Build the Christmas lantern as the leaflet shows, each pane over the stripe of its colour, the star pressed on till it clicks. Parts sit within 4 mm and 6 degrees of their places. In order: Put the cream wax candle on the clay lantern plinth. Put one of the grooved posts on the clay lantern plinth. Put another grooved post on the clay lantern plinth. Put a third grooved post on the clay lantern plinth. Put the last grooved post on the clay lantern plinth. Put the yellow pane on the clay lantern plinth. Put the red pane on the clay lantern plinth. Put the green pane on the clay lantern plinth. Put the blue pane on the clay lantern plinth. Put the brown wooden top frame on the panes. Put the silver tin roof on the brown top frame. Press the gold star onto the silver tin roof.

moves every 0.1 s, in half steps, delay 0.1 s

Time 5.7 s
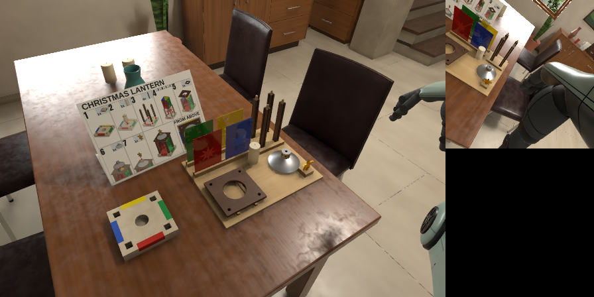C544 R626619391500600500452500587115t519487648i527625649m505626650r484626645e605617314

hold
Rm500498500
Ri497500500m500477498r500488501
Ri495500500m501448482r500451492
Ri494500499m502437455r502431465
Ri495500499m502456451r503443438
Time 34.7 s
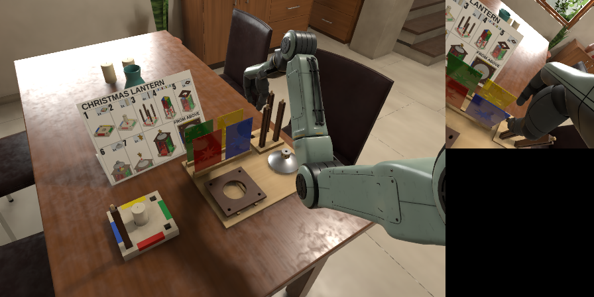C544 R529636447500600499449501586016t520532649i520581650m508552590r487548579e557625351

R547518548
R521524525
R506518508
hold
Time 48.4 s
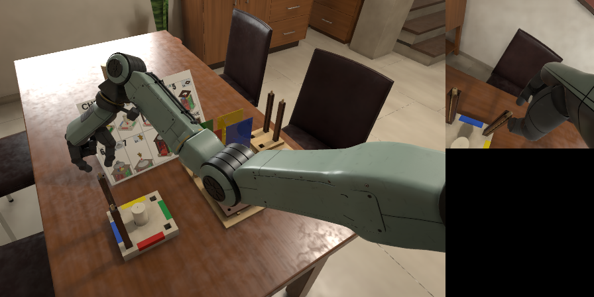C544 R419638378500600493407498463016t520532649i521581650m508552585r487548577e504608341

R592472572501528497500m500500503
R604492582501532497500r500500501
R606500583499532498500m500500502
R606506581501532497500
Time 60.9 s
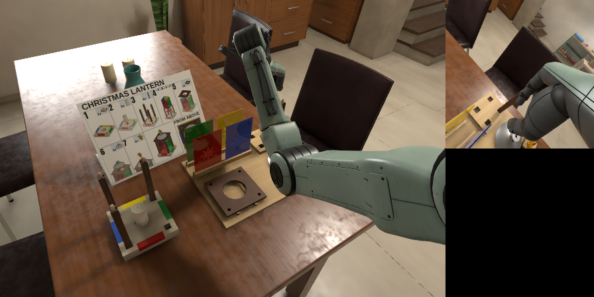C544 R536636454500600500570500572016t520531648i521581651m508552589r487548579e541618356

R587510557502534499500
R556518537502522499500
R527524518502510499500
R507518505
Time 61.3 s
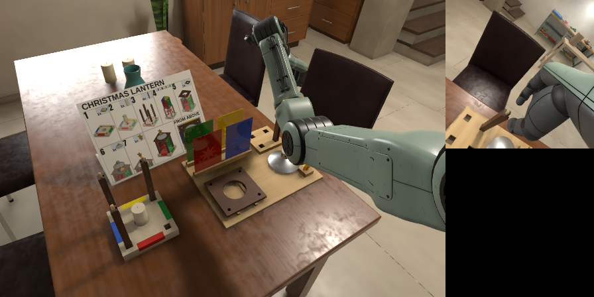C544 R554639466499600499585501553016t520531648i521581651m508552589r487548579e547607366

hold
R498500501502500499500
hold
R500504500
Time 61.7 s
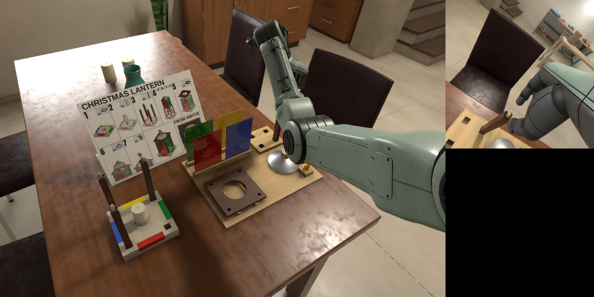C544 R555641467500600500586500552016t520531648i521581651m508552589r487548579e548607366

R500518500
R498536501
R498550501
R498554501t500501500i500496499
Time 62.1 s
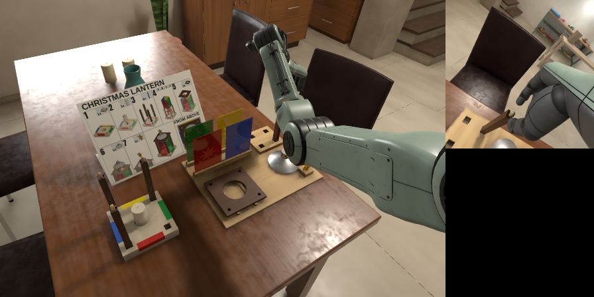C544 R555644467500600500586500552016t520531648i521581651m508552589r487548579e548608366

R498542501t499504500i500493499
R498528501i500494500
R500514500t500504500
Rt500504500i500496500
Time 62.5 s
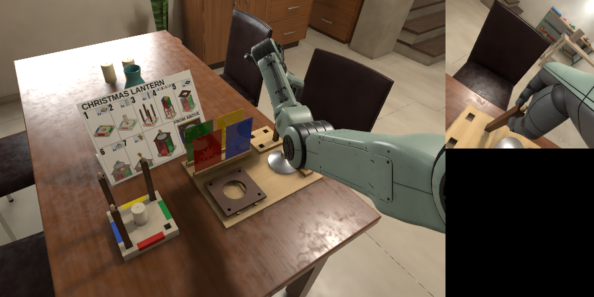C544 R555654467500600500586500552011t520534648i521576650m508552589r487548579e548610364

Ri501495500
Rt500504500i501495500
Rt500503499i500496499
R500494500t501512497i502489496m500500497r500501498e500492500
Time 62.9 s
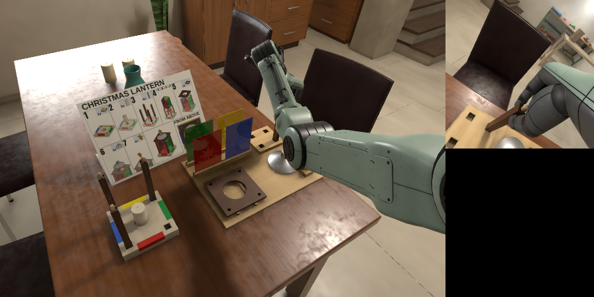C544 R555655467500600500586500552006t520537649i521572651m508552589r487548579e548610364

R500482500t502521493i503480492m500500496r500500496e500480500
R500468500t503523492i504478491m500500496e500468500
R500456500t503524492i504478491m500500496r500500497e500460500
R500448500m500500496r500500497e499456503
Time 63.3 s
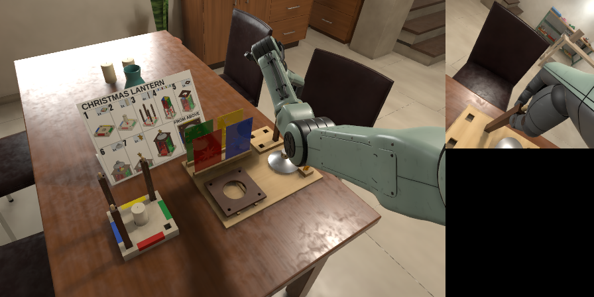C544 R555652467500600500586500552003t519539648i521570650m508552586r487549576e548606364

R500448500m500500496r500500497e499458503
R500456500m500500496r500501497e500460500
R500460500m500500496r500501497e500460500
R502460499e500460500
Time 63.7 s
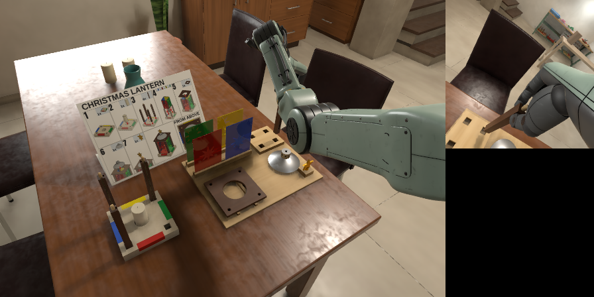C544 R555640467500600500586500552003t519539648i521570650m508553580r487549572e548597364

R502462499m500501497r500501497e500460500
R500460500e500458500
R499458498e500458500
R500458500t504523492r499502499e500458500
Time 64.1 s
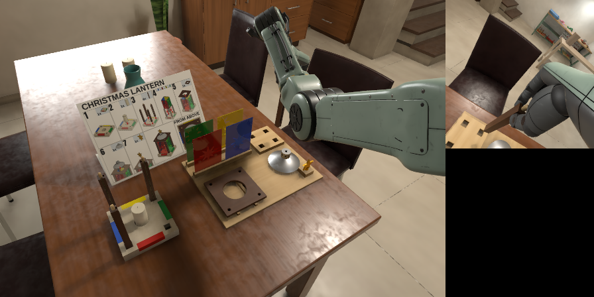C544 R555631467500600500586500552003t519539648i521570650m508554577r487550569e548588364

R500460500e500458500
R500458500e500458500
R500458500e500458500
R500464500e500460500
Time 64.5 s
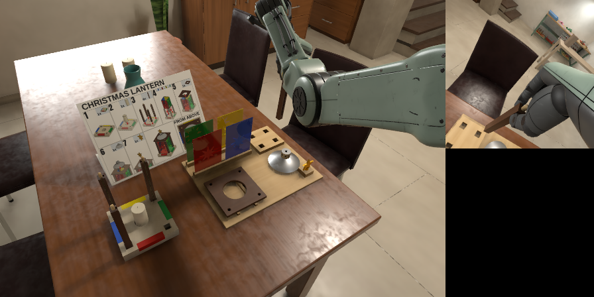C544 R555622467500600500586500552003t519539648i521570650m508554576r486552568e548579364

R500474500e499464498
R500486500e499480498
hold
R502500499
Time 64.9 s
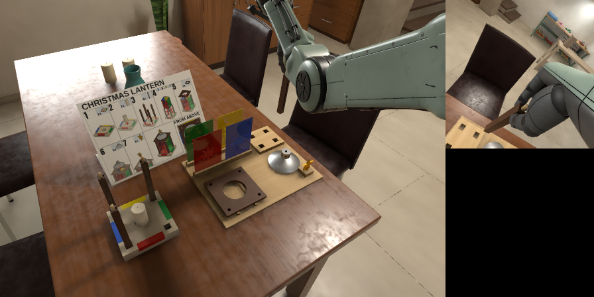C544 R555616467500600500586500552003t519539648i521570650m508554576r486552568e548571364

hold
hold
R487500487500490500500
R473502473500478500500
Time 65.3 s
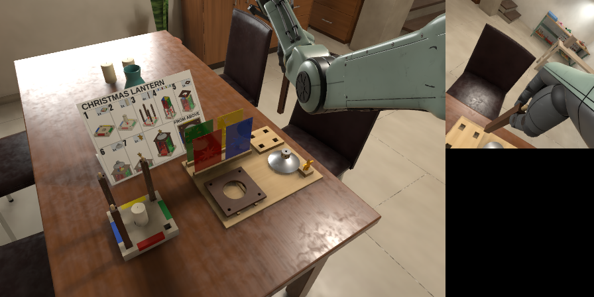C544 R555617467500600500586500552003t519539648i521570650m508554576r486552568e548572364

R462506459500466500500
R453504450500456500500
R444506441500448500500
R437508431500442500500
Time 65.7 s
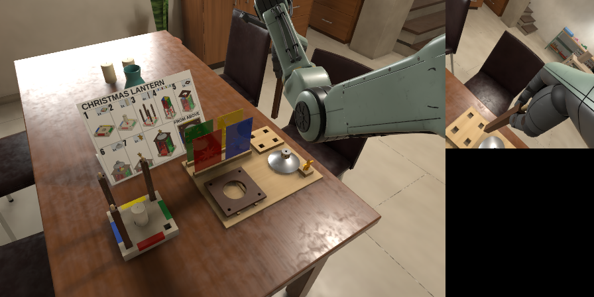C544 R548617461500600500574500568003t519539648i521570650m508554576r486552568e548583354

R432512427500436500500
R429512426501434502500
R429510426499436503500
R428510424498436501500
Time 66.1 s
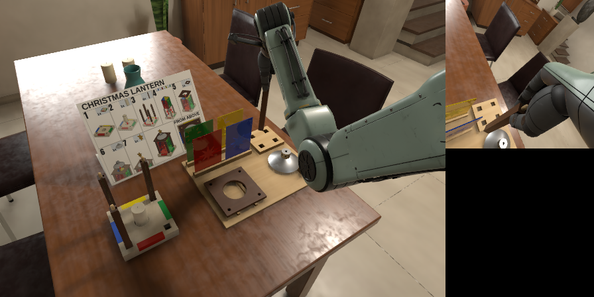C544 R533620443501600501530498595003t519539648i521570650m508554576r486552568e549597336

R428510427498434501500
R428510427499434503500
R429510426499434503500
R429510426498434501500
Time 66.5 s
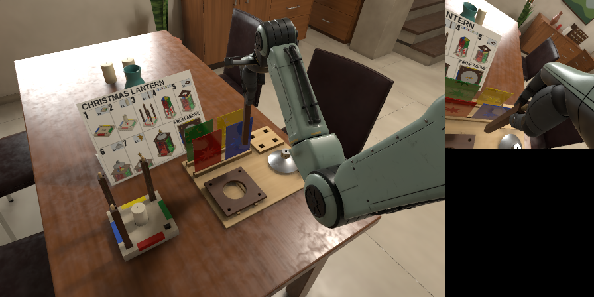C544 R517622427501600502481498598003t519539648i521570650m508554576r486552568e551603324

R429510426498434501500
R428512427499434503500
R428510427499436503500
R429510426496436502500
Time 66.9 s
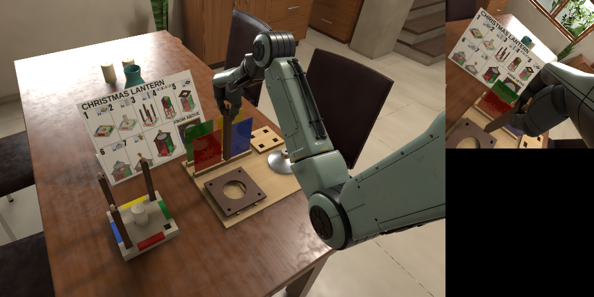C544 R501624410500600503436498577003t519539648i521570650m508554576r486552568e552606317

R428510427496434502500
R428510428498434501500
R428510427498434501500
R428510427498434501500
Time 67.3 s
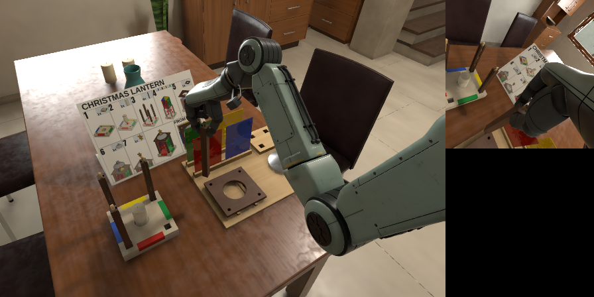C544 R486626394499600502407498537003t519539648i521570650m508554576r486552568e549606316

R429512426498434501500
R428512427498434501500
R428524428498438501500
R435544432498442501500
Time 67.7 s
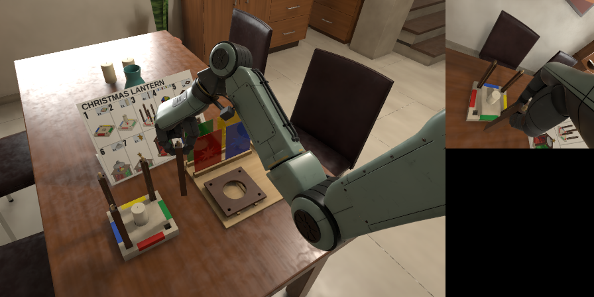C544 R470628377499600502401499488003t519539648i521570650m508554576r486552568e543604317

R449558447496454500500t505523492
R471560470496474500500
R488552490498490501500
R499540498
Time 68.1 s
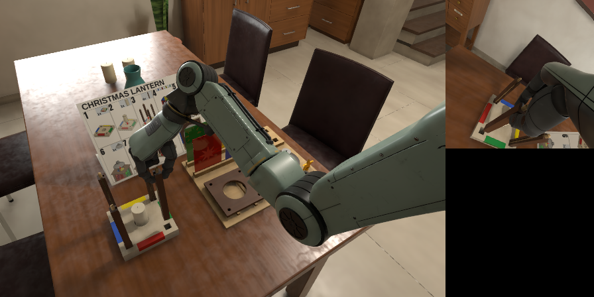C544 R459640366499600501410499456003t520539648i521570650m508554576r486552568e537603318

R502524499501500502500
R500510500
hold
R500500500
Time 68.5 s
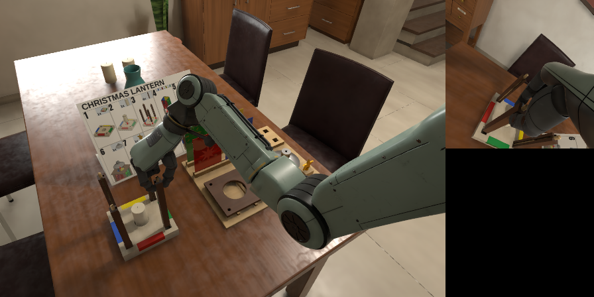C544 R459646365498600501411498455003t520539648i521570650m508554576r486552568e538603317

hold
hold
hold
R503502501500498500500
R504504500500496500500
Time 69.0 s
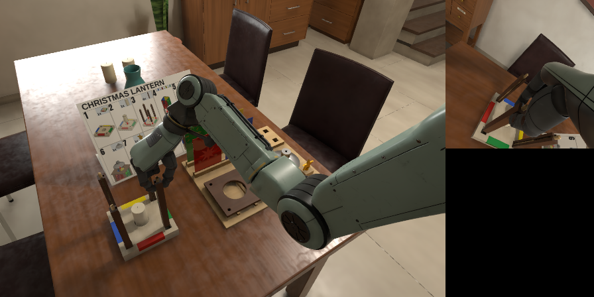C544 R459646365498600501411498455003t520539648i521570650m508554576r486552568e538603317

R504510500
R503518501
R502520499
R500520500
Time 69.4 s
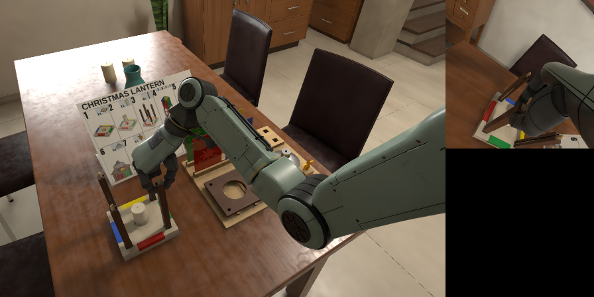C544 R460648365498600501412498453003t520539648i521570650m508554576r486552568e538603317

R498526501
R498528501499500498500
R500518500
R500506500
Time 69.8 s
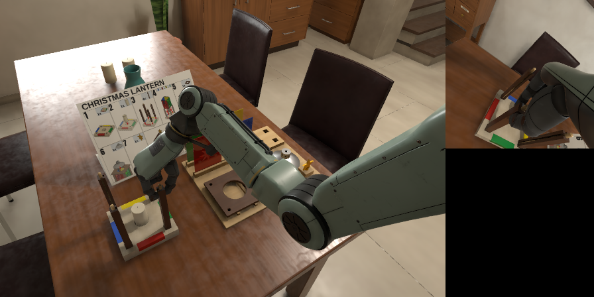C544 R460654365498600500412499453003t520539648i521570650m508554576r486552568e538603317

hold
hold
R500500500t502512497i502489497
Rt500501500i500499500
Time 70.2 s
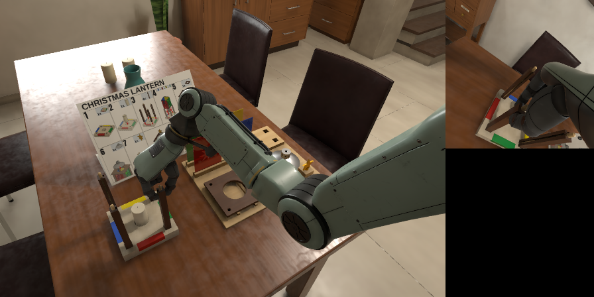C544 R460655365499600500412499453003t520539648i521570650m508554576r486552568e538603317

Rt500499500i500501500
R500500500
R500498500t500500499i500500499
R500490500t501499500i500501500
R500474500t500495500i499505500m500500501r500500501
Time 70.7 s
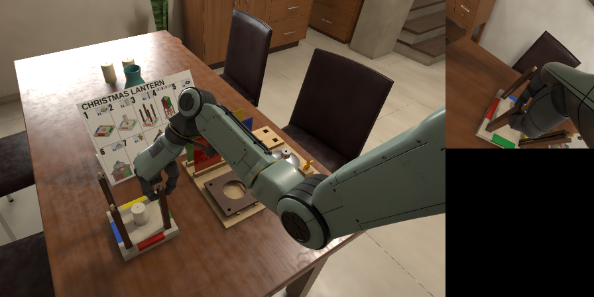C544 R460654365499600500412499453007t520537648i521572650m508554576r486552568e538603317

R500458500t500492500i499509500m500499506r500498505
R500448500t499495500i499507500m500499505r500499506
R500450500t499499500m500499509r500499506
R500470500t500501500r501499506
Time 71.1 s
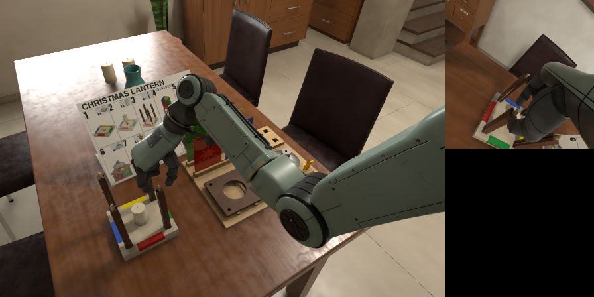C544 R460646365498600501412499453017t520531648i520580650m508553581r486551572e538603318

Rm499500506r501498505
Rr500498504
Rr500499502
hold
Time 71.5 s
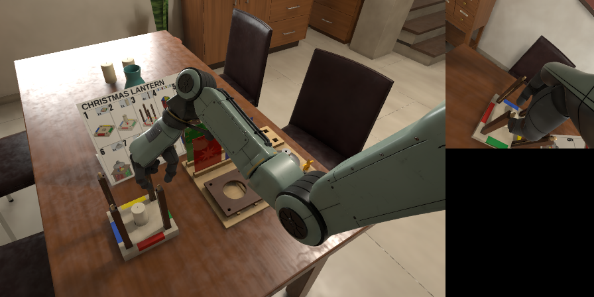C544 R460643365499600500412499453016t520531648i520581650m508552588r487549579e537602318

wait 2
Rt500494502i500507502m500501507
Rt499480503i500522503m499503526
Rt500468501i507534500m498529550
Rt500466498i507531497m498567550
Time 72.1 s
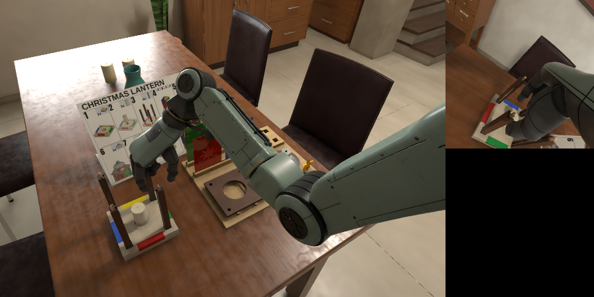C544 R460643366499600500412499453039t519518651i521598653m507553609r487548580e537602318

Rt501475496i507521496m501567529
Ri505510498m502536506
Rm502514499
Rm501505500
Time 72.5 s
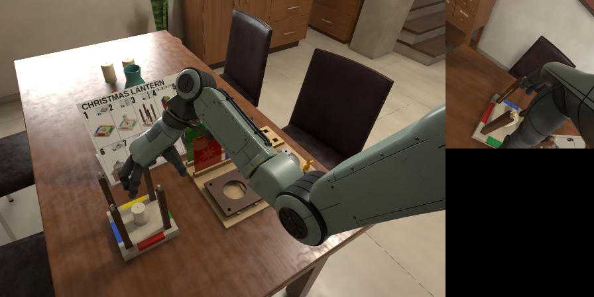C544 R460643365499600500412499453115t520488648i530626649m507621650r487548580e537602318

hold
hold
hold
R510500520500508500500t500508501i500497500m500497500
R523500542500520500500t500512501i500494500m500493500
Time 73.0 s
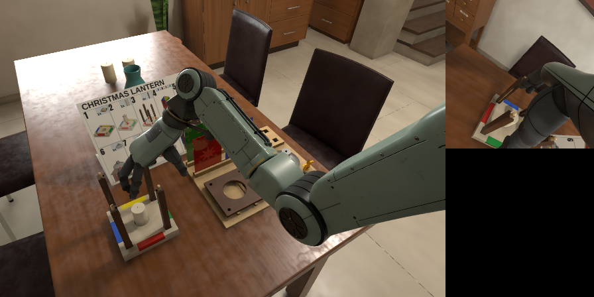C544 R460643366499600500411499454115t520487647i531624650m508626650r487548580e537602318

R538502571500534500500t499513501i500492500m500490500
R551504593500544500500t499511500i500492499m500490500
R558504607500550500500t500510500i500492499m500490500
R560504611500554500500t500510500i500491500m500490500
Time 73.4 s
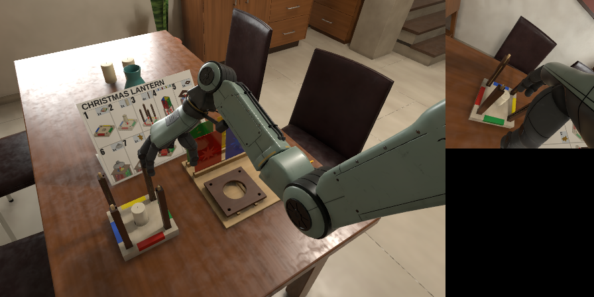C544 R469643383499600500402499480090t519504649i530612650m508614650r487548580e541602321

R560504611500554500500t500511500i500490500m500489500
R561504613502554499500t500511500i500489500m500489500
R561504613501554497500t500510500i500489500m500489500
R561504613502554499500t500509500i500490500m500490500
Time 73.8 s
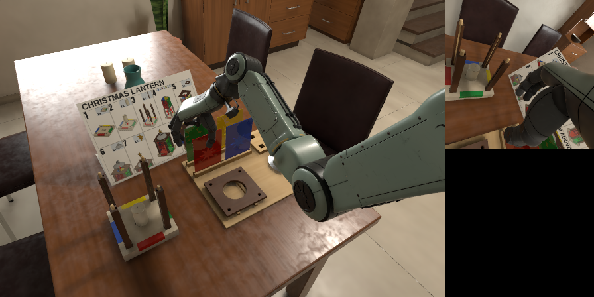C544 R482644408499600499402499521063t519517649i530599650m508599650r487548580e545601328

R560502615504554498500t500508500i500490500m500490500
R561504613504554498500t500508500i500490500m500489500
R560504611502554499500t500509500i500489500m500489500
R558504612502554499500t500509500i500489500m500489500
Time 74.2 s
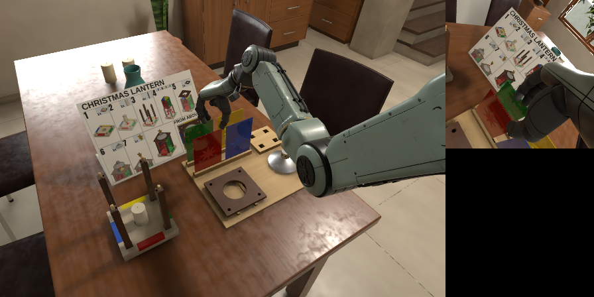C544 R495645433499600499419500559039t519527649i530585650m508585650r487548580e548596336

R555504606504552498500t500509500i500495500m500495500
R549508594504544498500t500503500i500495500m500495500
R533516562504530498500t500503500i500496500m500496500
R515522530504516498500t500504499i500496499m500497499
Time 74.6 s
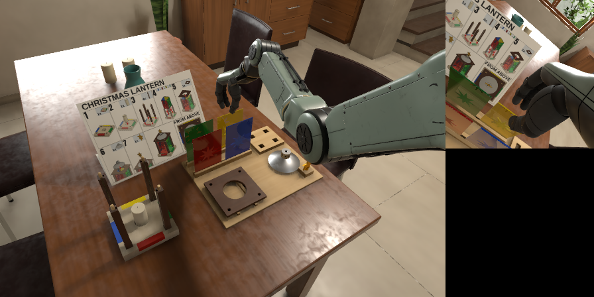C544 R507647455499600499444501583021t519536649i530576650m508577650r487548580e548588348

R505518511t500501500i500499500m500499500
R501506502502502499500t500503499i500498499m500498499
Rt501510497i500495498m500495498r500500497
Rt500499500i500501500m501500500r500500501
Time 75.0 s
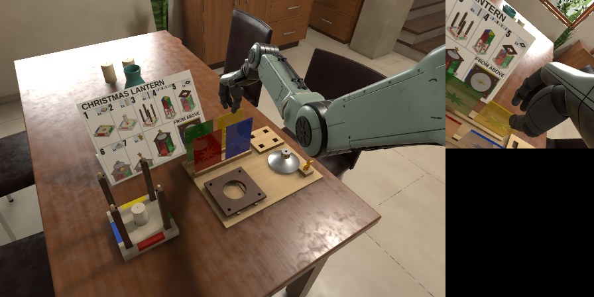C544 R508650457500600500448500586015t520539648i530573649m508573649r487548579e548586351

R498502501t500496501m500502501r500500501
R498514501
R499526498t500498501
R499532498
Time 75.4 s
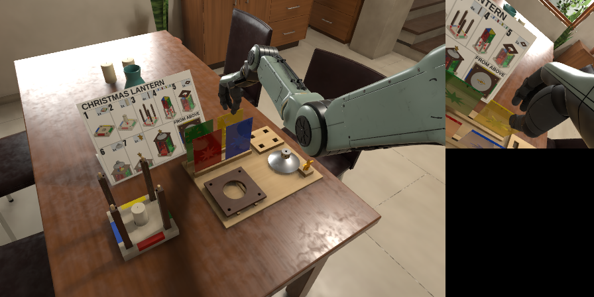C544 R508652457500600500448500586017t520538648i530574650m508574649r487548580e548586351

R500532500t500501500i500499500m500499500
R500528500t500505500i500496500m500496500
R500522500t500505500
Rt500505500i500496500m500496500
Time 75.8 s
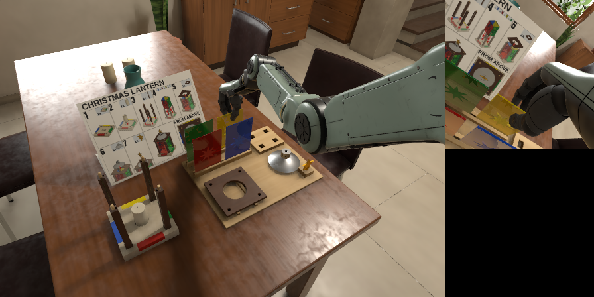C544 R508659457500600500448500586012t520541649i530572650m508572650r487548580e548585352

R500502500t500505500i500496500m500496500
Rt500504500i500496500m500496500
Rt500504500i500495500m500496500
Rt500505500i500495500m500495500
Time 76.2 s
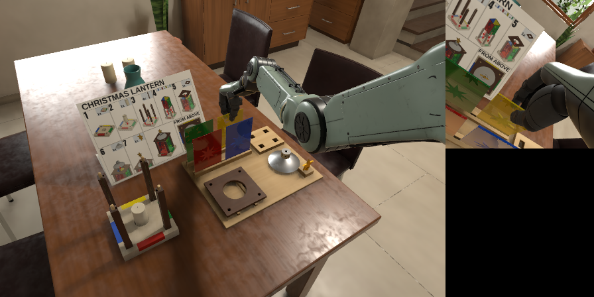C544 R507660457500600500448500586002t520546649i530567650m508567650r487548580e547585352

Rt499500500i500495500m501500500
R500498500t500506498i500498499m500498499r500500499
R500494500t501512495i499497497m500496497r500500497
R500478500t502517494i498495497m499494497r500500496
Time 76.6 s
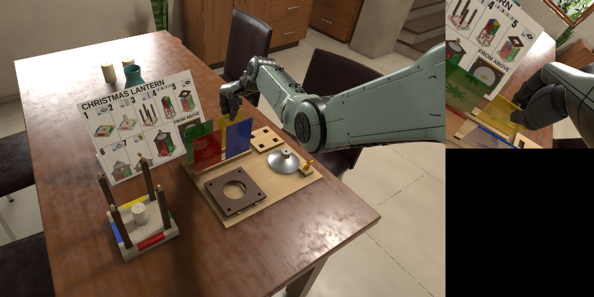C544 R507659457500600500448500586000t520546649i531565650m508565650r487548579e547585352

R500454500r500500496
R499420498t501514495i499493498m499493497r500500497
R496394493r500500497
R493378486r500500497
